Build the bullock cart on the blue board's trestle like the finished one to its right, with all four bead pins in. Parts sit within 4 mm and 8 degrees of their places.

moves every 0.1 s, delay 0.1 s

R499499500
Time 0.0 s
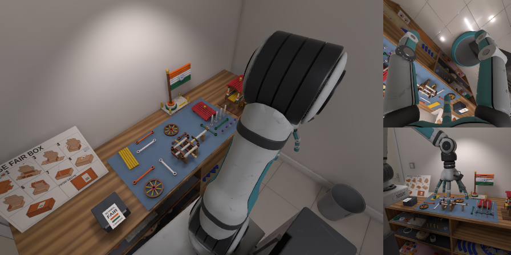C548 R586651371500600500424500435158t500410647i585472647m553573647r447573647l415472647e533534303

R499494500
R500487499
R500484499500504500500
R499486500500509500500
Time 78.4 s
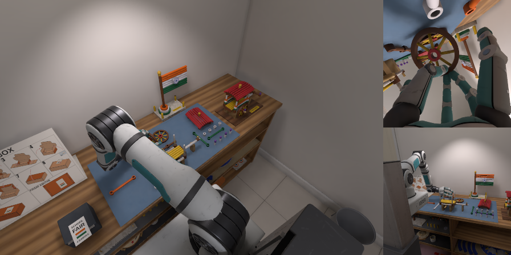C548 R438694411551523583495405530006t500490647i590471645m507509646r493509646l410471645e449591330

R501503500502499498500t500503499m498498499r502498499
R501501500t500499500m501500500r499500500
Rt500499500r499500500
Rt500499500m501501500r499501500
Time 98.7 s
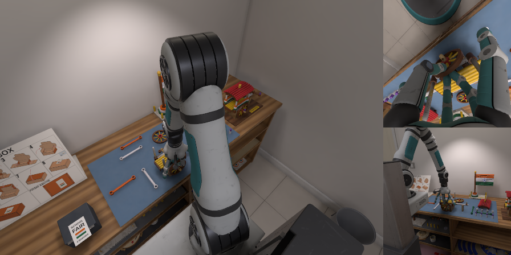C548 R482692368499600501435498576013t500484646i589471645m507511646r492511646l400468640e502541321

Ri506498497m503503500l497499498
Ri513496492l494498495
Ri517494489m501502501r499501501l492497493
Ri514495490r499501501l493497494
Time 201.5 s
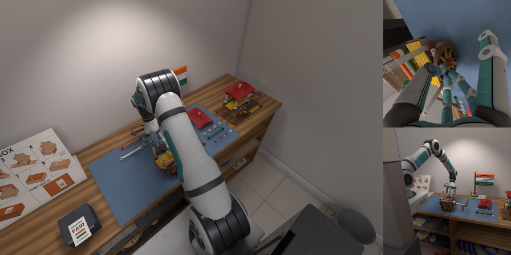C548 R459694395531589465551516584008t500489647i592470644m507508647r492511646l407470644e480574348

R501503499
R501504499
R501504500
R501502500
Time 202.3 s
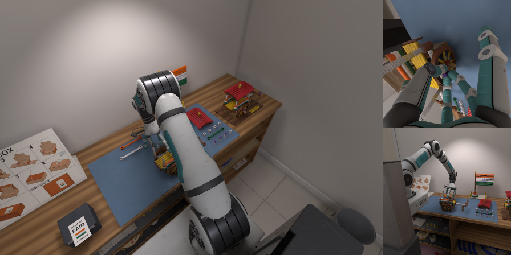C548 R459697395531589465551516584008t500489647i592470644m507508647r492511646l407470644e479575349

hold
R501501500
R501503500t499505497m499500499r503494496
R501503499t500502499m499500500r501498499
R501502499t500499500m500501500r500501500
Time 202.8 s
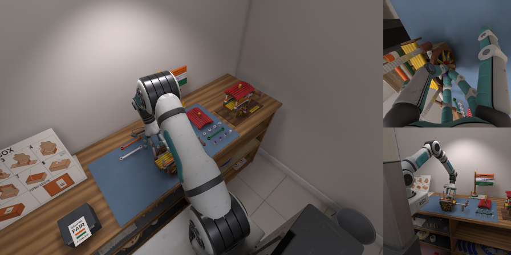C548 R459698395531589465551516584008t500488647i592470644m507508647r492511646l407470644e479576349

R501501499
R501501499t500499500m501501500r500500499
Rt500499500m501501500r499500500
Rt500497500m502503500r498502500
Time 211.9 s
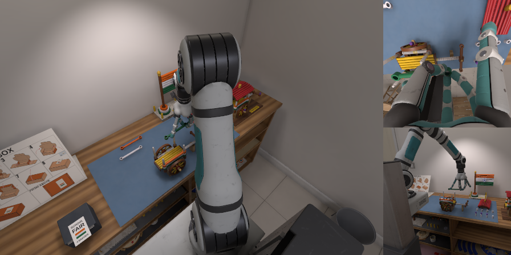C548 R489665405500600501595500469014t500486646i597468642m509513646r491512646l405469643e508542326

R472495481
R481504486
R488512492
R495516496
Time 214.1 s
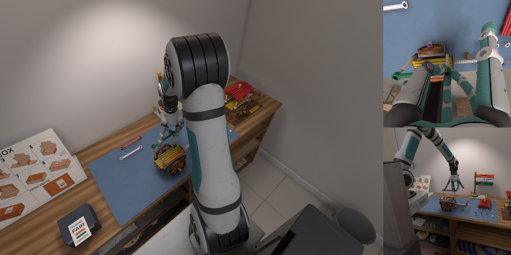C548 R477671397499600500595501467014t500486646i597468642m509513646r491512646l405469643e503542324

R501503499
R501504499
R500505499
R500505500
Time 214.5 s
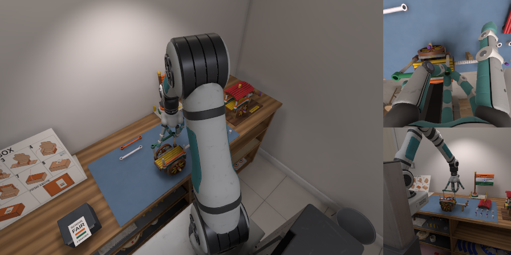C548 R477673397498600500594502465014t500486646i597468642m509513646r491512646l405469643e503542324

R501505500
R501505499
R501504499
R501502499
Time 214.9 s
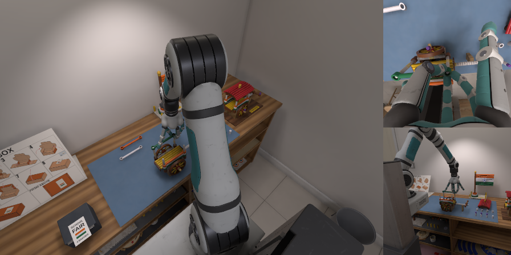C548 R477676397498600500594502465014t500486646i597468642m509513646r491512646l405469643e502544326

hold
hold
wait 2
R500506499
R500514499
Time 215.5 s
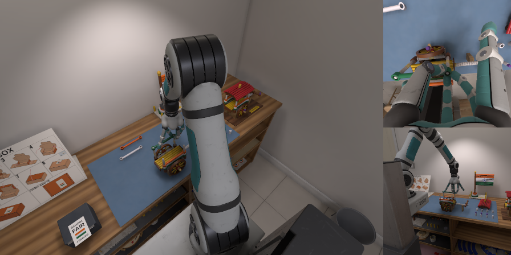C548 R477676397498600500594502465014t500486646i597468642m509513646r491512646l405469643e502544326

R501519500
R501520500
R501521499
R501520499
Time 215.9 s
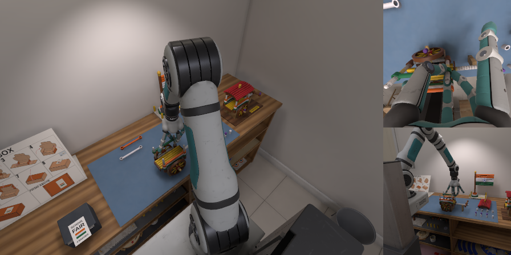C548 R477684397498600500594502465014t500486646i597468642m509513646r491512646l405469643e501547331

R501517499t500507496m494495496r506494496
R501514499t500506497m495496497r505495497l496499498
R500508499t500502499i501500500m498499499r502498499l499500499
R500503499t500499500m501500500r499500500l501500500
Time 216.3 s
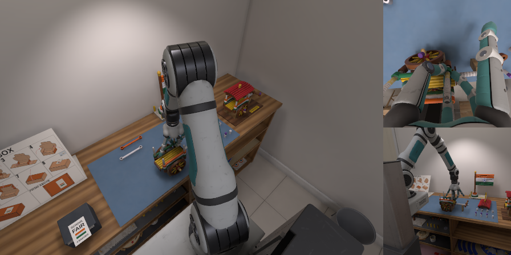C548 R477692396498600500594502465014t500486646i597468642m509513646r491513646l404469643e499551335

Rm501500500l502500501
R501500500m500501500r499501500l503501502
R501500500t500499500i499500501m500501500l502501502
Rt500496500i502499499m502503500r498503500l498500499
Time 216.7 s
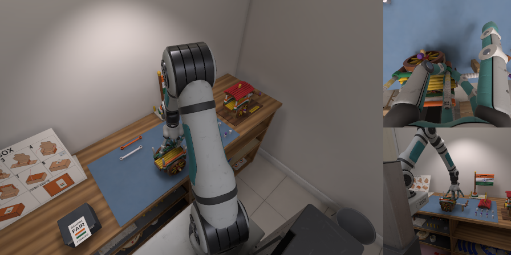C548 R477693397498600500594502465017t500484647i598468641m510514647r490513647l406469643e499551336

Ri502499498l495499497
Ri507498495m501502500l493498495
R501498499i505499496l489496492
R501490499i511497491l492497494
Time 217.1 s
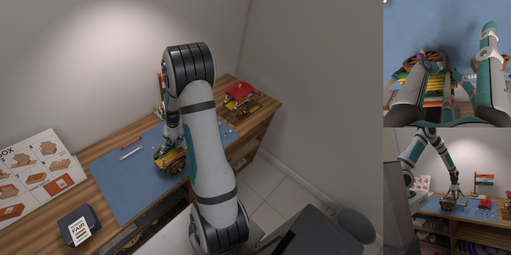C548 R477693397498600500594502465023t500480647i599468641m512516647r488516647l403469642e499551336

R501479499i509497493l488496490
R501467499i508497493
R500459499500499500500i505498496l493497494
R497457499500496500500l495498496
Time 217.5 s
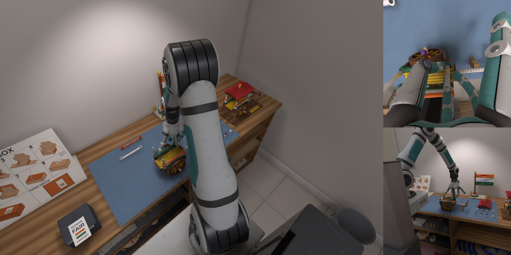C548 R477685396498600500594502465024t500480647i610464632m511516647r488516647l395466636e501547331

R494460500500492500500
R488471500500485500500l496499497
R482483500500477500500i502500498l496499496
R477494501500472500500
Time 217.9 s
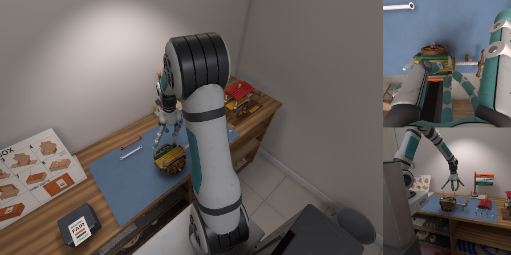C548 R473668397498600500598502483024t500480647i611464631m511516647r488516647l390464632e502541322

R475503501500469500500l496499496
R475510500500468500500l497499498
R474513499501468500500i503499497
R474514499501468500500l498499498
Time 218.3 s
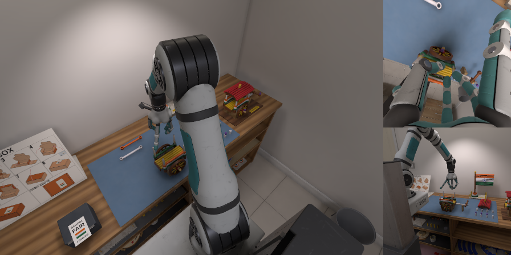C548 R463669397498600500597502524024t500480647i611464631m511516647r488516647l389464631e498544324

R475515500501468500500
R475515500500468500500i502499498
R474515500500468500500
R474515500501468501500
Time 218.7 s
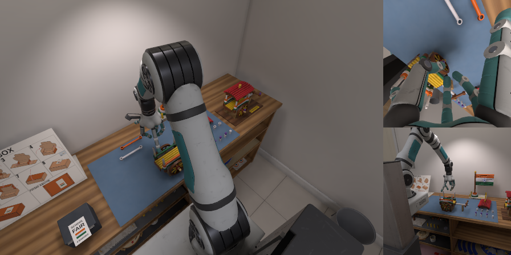C548 R451676397499600500574501568024t500480647i612464630m511516647r488516647l387463629e491548329

R475515500501468501500
R475515500500467500500
R474515500500467500500
R474515500500468500500
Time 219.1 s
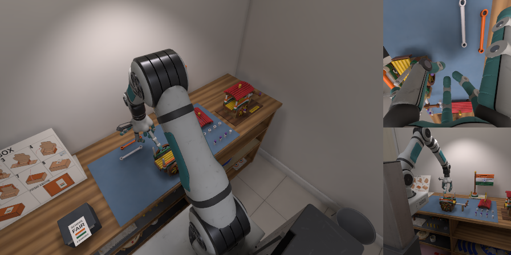C548 R439683397500600500532500595024t500480647i613463629m511516647r488516647l387463629e483555333

R475515500500468500500
R475515500501468501500
R474515500501468501500t500501500m500499500r501499500
R474515500500468500500
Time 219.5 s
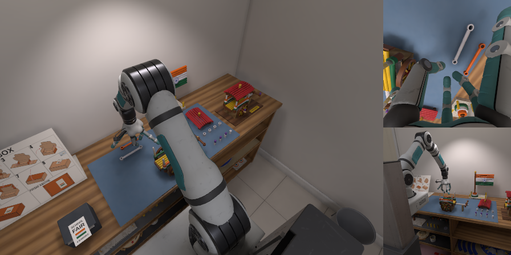C548 R427690397500600500483500598024t500480647i613463629m511516647r488516647l387463629e476562335

R476516500500469500500
R481521500500475501500
R486525500500482501500
R493523500500490500500
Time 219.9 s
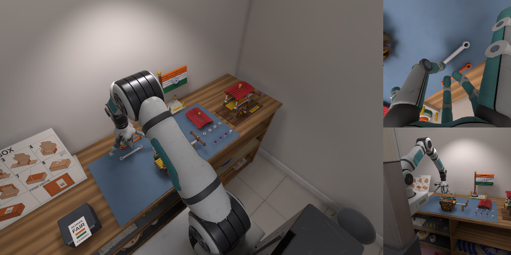C548 R417698397500600500441500581022t500481647i613463629m511516647r489515647l387463629e469571338

R499517500
R501508500
hold
R502499500
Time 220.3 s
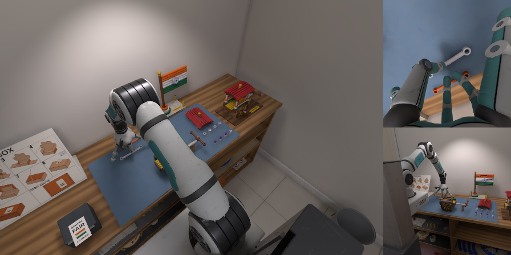C548 R414706397500600500434500575022t500481647i613463629m511515647r489515647l387463629e466577340

hold
hold
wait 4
R501508500
R501516500501499500500
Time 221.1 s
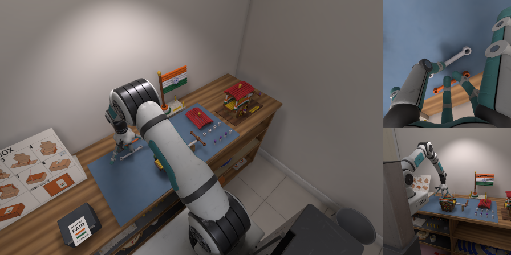C548 R414708397500600500434500576022t500481647i613463629m511515647r489515647l387463629e465577341

R502518499
R501514499t500502500m499499500r501498500
R501508500500500501500t500506500m497496500r503495500
R501503500r503495500
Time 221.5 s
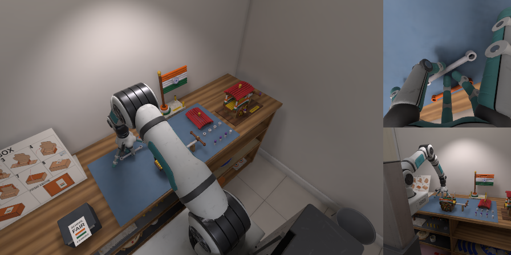C548 R415714397500600500434500575020t500482647i613463629m511515647r489514647l387463629e464581341

R502501500t500506500m497496500r504495500
R501501500t500506500m497495500r504495500
Rt500501499m497495499r501499499
R501501499t500504498i499500500m498498499r502497498
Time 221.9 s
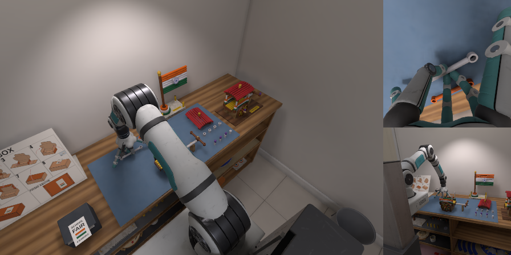C548 R414715397499600500434499575010t500488648i613463629m508511648r492510648l387463629e464582342

Rt500507496i498501502m497496497r504495496l502501502
Rt500511494i495502505m496494495r506492495l505502505
R501499499i494502505l507502506
R501491500i493502505l507502506
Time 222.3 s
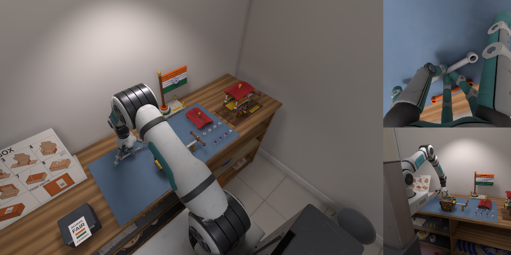C548 R415715397500600500434499575008t500489647i608465633m507511647r493510647l390464632e464582342

R502481500i494502504l506502505
R504472499i497501502l506502505
R506465498
R513460497
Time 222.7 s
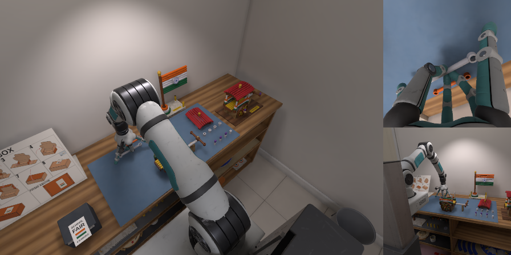C548 R416704397499600501434499575008t500489647i597469642m507510646r493510647l399467639e467574339

R523458496
R533461494
R540466492
R543469491i503499498r504491495l501501501
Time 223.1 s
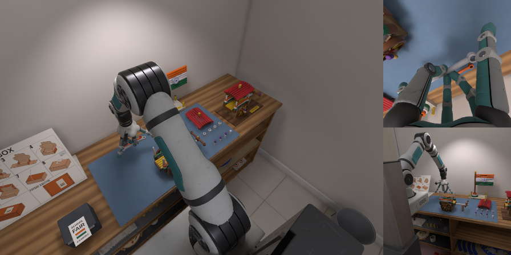C548 R429687394499600501434499575008t500489647i597469642m507510646r493510647l399467639e478558333

R544470491
R544471491
R544471491499501499500
R543471492
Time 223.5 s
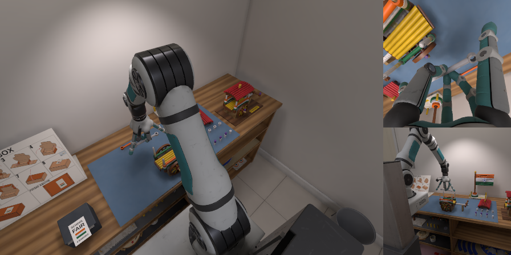C548 R445676391499600501434499575008t500489647i598468642m507510646r493510647l400468640e487549327

R541473492
R534479493
R526486494
R518497496
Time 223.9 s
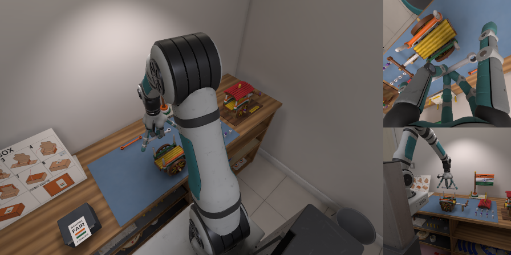C548 R461666388499600500434499576008t500489647i598468642m507510646r493510647l400468640e498540318

R512508498
R506514499
R503515499
R501509499
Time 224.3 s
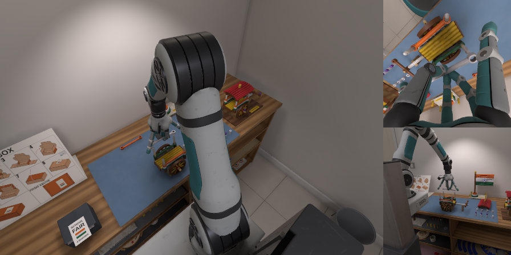C548 R466670387500600500434500575008t500489647i598468642m507510646r493510647l400468640e500540318

R501502499
hold
Rm498493497
hold
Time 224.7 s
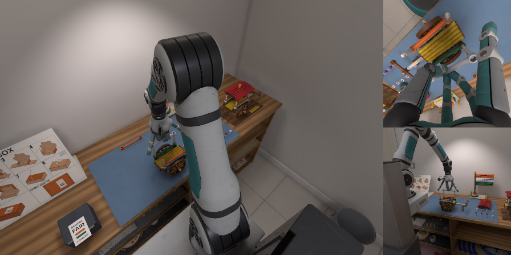C548 R466671387500600500434500575008t500489647i598468642m507510646r493510647l400468640e499540319

hold
hold
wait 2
R501500500
R500500500500499499500
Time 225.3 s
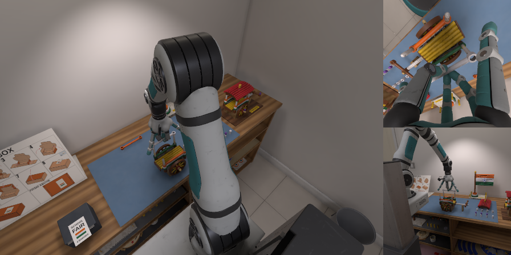C548 R466671387500600500434500576008t500489647i598468642m507510647r493510647l400468640e499540319

R500501500
R501503500
R501504499
R501505499
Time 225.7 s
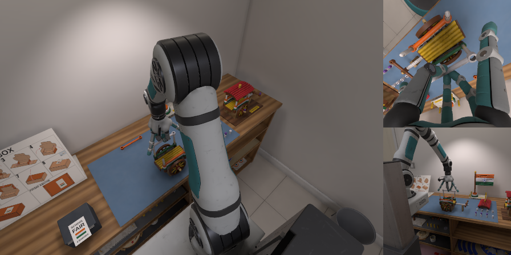C548 R466673387501600500434501575008t500489647i598468642m507510647r493510647l400468640e499541320

R501508499
R501510500
R501514500
R501518500
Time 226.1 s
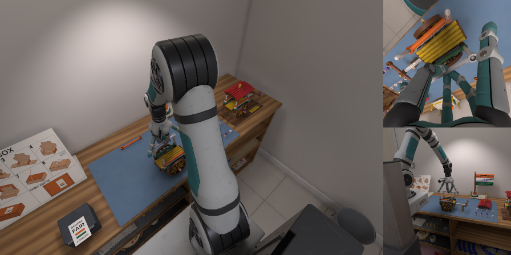C548 R466676388501600500434501575008t500489647i598468642m507510647r493510647l400468640e498542322

R501520499m497494496r503491495
R501519499
R501516499
R501512500t500507496i501499499m498495497r503493496
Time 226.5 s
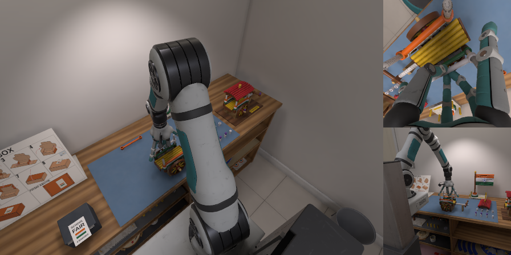C548 R466685387501600500434501575008t500489647i598468642m507510646r493510647l400468640e495546327

R501506500t500502499i501500500m499498499r501498499
R501502499t500499500m501500500r500501500
R501501499m501501500
Rr499501500
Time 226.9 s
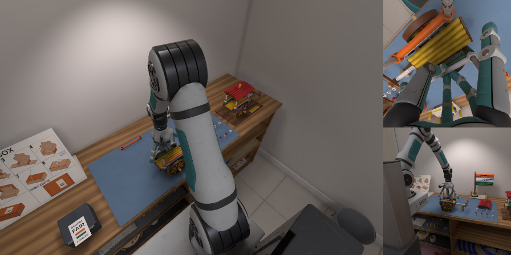C548 R466688387501600500434501575011t500486648i598469641m508511647r492511647l400468640e494547329

Rt500500499i499500501m501501500
Rt500497500m502503500r498502500
Rt500496500i499500501m502503500r497503500
Ri504499497l497499498
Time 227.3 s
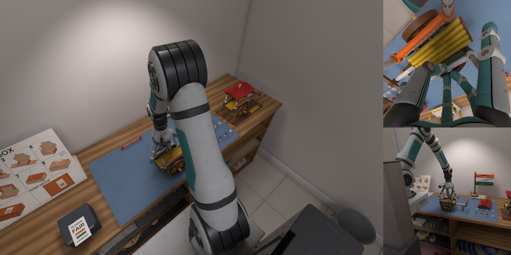C548 R466688387501600500434501575016t500484647i597468642m510513646r491513647l400468640e494547329

R501498500i507498495m500501500l494498495
R501491500i511496491r500500499l492497493
R500482500i509497493
R497480501t500500499
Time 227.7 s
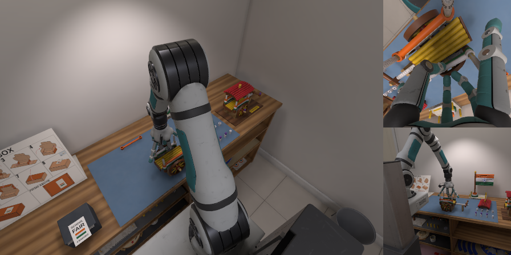C548 R466685388501600500434501575019t500483647i604466637m510514646r490514647l397467638e495546327

R492483503m500499500
R484492508i504499497
R477501513i504499497m501500500r500501500
R469509516i504499496
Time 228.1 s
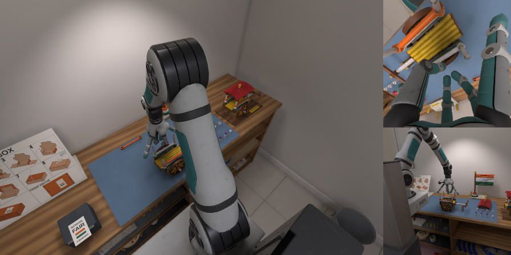C548 R459681391501600500434501575018t500483646i608465633m510514646r490514646l397466637e493547328

R463512519i504499496l495498496
R460514521
R459514522501499501500t500499500i502499498m500501500r499501500
R458514521l496499496
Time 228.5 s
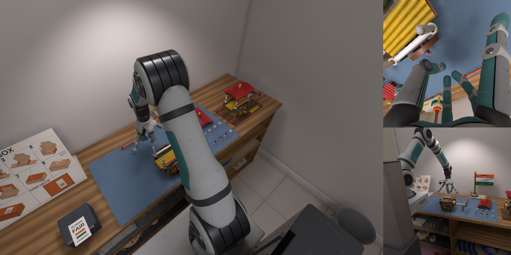C548 R441687400501600500433501575019t500482646i608465634m511514646r490514646l393465634e482558336

R458514521l496499496
R459514522
R460514522t500499500m501500500l498499498
R463514519
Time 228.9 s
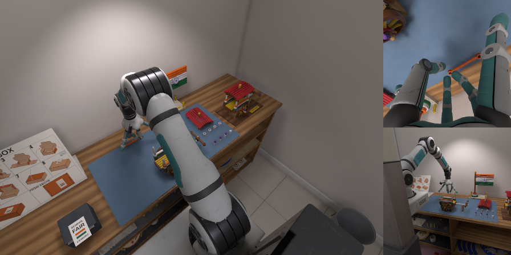C548 R424693409501600500433501574021t500482646i607465634m510515646r489515646l393465634e474569341

R469514516
R479517511
R488521507
R494520503
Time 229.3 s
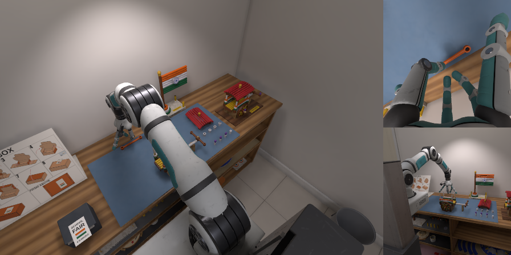C548 R412701415501600500433501574022t500481646i607465634m511515646r489515646l393465635e467584346

R499515501
R501507500
hold
R501499500500500501500
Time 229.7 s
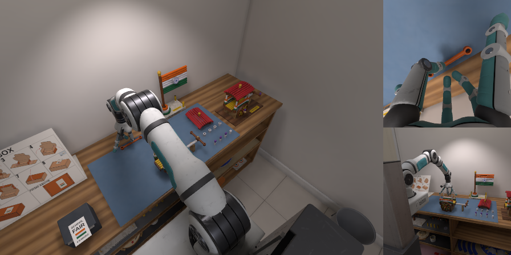C548 R411707415501600500433500574022t500481646i607465634m511515646r489515646l393465635e465591347

hold
hold
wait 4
R501508498
R501516498
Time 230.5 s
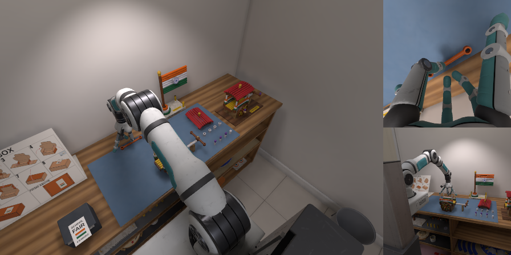C548 R411707415500600500433500574022t500481646i607465634m511515646r489515646l393465635e465591348

R501518498
R501515499t500501500i505498495m499499500r501499500l494498494
R501509499t500504500m497496500r503496500
R501503500t500504500
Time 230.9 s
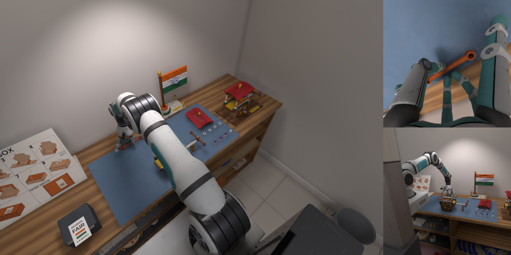C548 R411714415500600500433500574021t500481646i608465634m511515646r489515646l393465634e464595348

R501500500t500504500m497496500r503496500
Rt500504500m497496500r503496500
Rt500504500m497496500r503496500
Rt500499500m499499500r503496500
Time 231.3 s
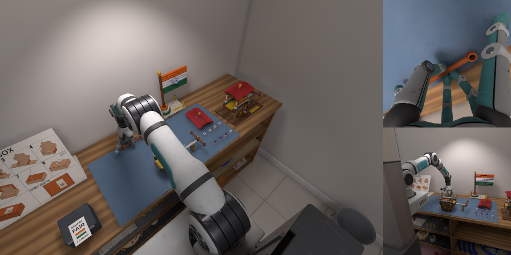C548 R410715415500600500433500574011t500486647i609465633m508510647r493510647l392465633e464596349

Rt500503498m498498498r502498498l496499496
R502501499500499500500t500507496i502500498m496496496r503496496l498500498
Rt500510494i498501501m495494495r504494495l501501501
R501500499500500500500t500509495i496502504l504501503
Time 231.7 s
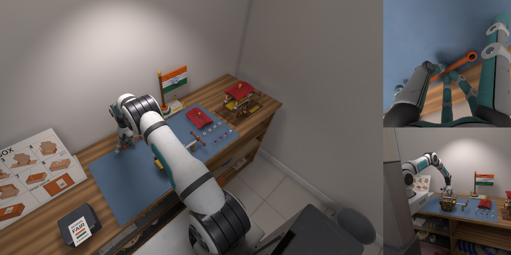C548 R411715415500600500433500574009t500486646i608465633m507509646r493509647l392465634e464596348

R501498500t500508496i496501503l504501503
R501491500i497501502l503501502
R501482499i497501502l501500501
R504474498i495501503
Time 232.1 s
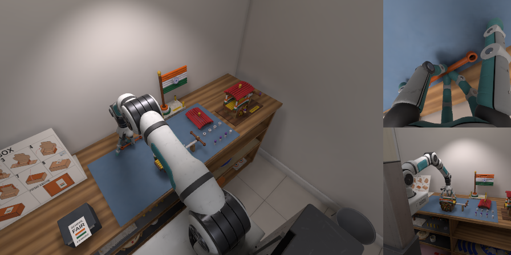C548 R411713415500600500433500574008t500487646i602467639m507509646r493509646l401468641e465593348

R509470496i495501503l499500499
R517469491i495501503m496494496
R526471486i496502502
R534472483500501500500
